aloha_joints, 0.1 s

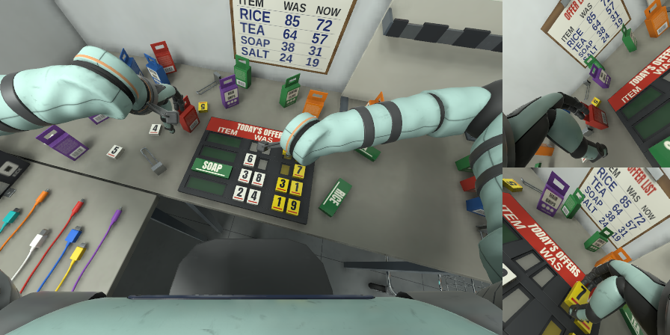R joints 81 50 -84 129 78 -116 153, 434 -108 50, 1 0 -100, 97 -25 1, 32, tips 13 15 104, 18 60 105, 4 60 105. L joints 68 70 -53 134 83 -101 103, 456 182 144, 2 4 -100, -99 11 -1, 56, tips 13 -5 104, 17 -73 105, 3 -74 105. Torso joints 219. Base. Head 0 54. Camera 143 1 501, 45 0 -89, 0 -100 0
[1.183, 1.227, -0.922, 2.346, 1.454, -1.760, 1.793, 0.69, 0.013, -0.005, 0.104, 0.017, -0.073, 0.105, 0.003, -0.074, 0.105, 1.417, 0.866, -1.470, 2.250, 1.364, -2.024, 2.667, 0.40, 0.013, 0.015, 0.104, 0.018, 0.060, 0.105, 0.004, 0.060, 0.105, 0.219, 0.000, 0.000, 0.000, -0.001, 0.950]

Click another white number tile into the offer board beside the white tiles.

[1.037, 1.345, -0.839, 2.226, 1.373, -1.513, 1.532, 0.70, 0.012, -0.005, 0.104, 0.017, -0.073, 0.105, 0.003, -0.074, 0.105, 1.399, 0.859, -1.478, 2.240, 1.341, -2.016, 2.663, 0.22, 0.015, 0.037, 0.098, 0.018, 0.045, 0.101, 0.004, 0.051, 0.102, 0.219, 0.000, 0.000, 0.000, -0.001, 0.950]
